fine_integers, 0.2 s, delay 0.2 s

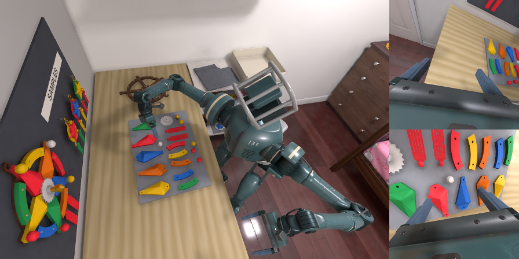R 369 -396 132, 5 35 -94, 25 90 35, 110. L 413 294 214, 63 -45 -64, -49 -86 13, 110. Base. Camera 699 227 1077, -43 -41 -81, -73 68 5
36936,-39554,13215,4109,30599,5598,11000,41315,29355,21385,25167,-5847,11193,11000,0,0,0

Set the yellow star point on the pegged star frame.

45487,-34866,9091,5932,30925,7731,11000,41319,29376,21326,25177,-5848,11184,11000,-8,6,0
